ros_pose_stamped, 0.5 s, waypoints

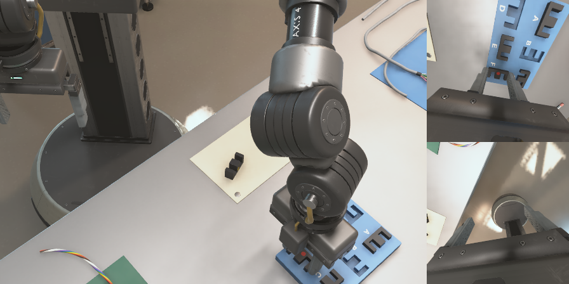R 449 84 977, 0 0 -100, 0 -100 0, 110. L 607 483 876, 0 0 -100, 73 68 0, 42. Camera 939 370 1567, -61 -3 -79, -5 100 0
right_pose: {position: {x: 0.4492, y: 0.0837, z: 0.9772}, orientation: {x: 1.000, y: 0.000, z: 0.000, w: 0.000}}
right_gripper: {position: 0.1100}
left_pose: {position: {x: 0.6070, y: 0.4828, z: 0.8759}, orientation: {x: -0.401, y: -0.916, z: 0.000, w: 0.002}}
left_gripper: {position: 0.0417}

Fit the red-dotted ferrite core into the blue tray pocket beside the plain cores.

right_pose: {position: {x: 0.4493, y: 0.0838, z: 0.9772}, orientation: {x: 1.000, y: 0.000, z: 0.000, w: 0.001}}
left_pose: {position: {x: 0.6073, y: 0.4825, z: 0.8820}, orientation: {x: -0.401, y: -0.916, z: -0.002, w: -0.002}}
left_gripper: {position: 0.0567}
